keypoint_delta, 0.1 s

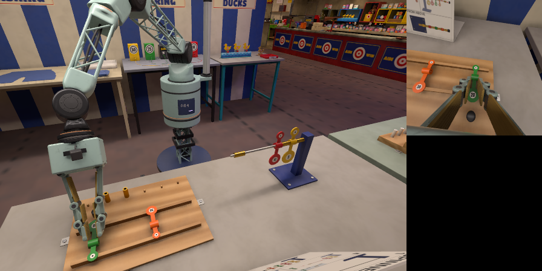R -297 508 350, 20 82 -54, -94 0 -35, 21. Camera 547, 1 52 86, 100 -1 0

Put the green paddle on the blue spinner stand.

R500500500481501493520501507
